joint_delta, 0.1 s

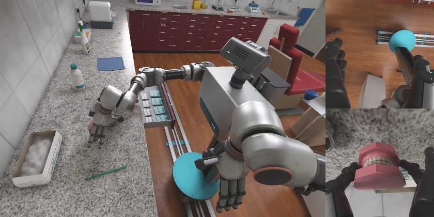R joints 85 5 -75 78 59 -93 -23, 725 17 322, 42 1 -91, -3 100 0, 76, tips 0 -49 145, 23 85 142, 0 44 146, -23 82 143. L joints 13 126 10 110 -48 98 -68, 333 400 528, 0 0 -100, 0 -100 0, 126, tips 0 76 145, 23 -74 147, 0 -74 147, -23 -74 147. Torso joints 620. Base. Camera 569 558 979, -21 -70 -69, -97 20 10

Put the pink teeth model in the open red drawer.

R481581524619514461521485t500540491i500496502m500443478r500496502 L502500500501499501500500 B500500500
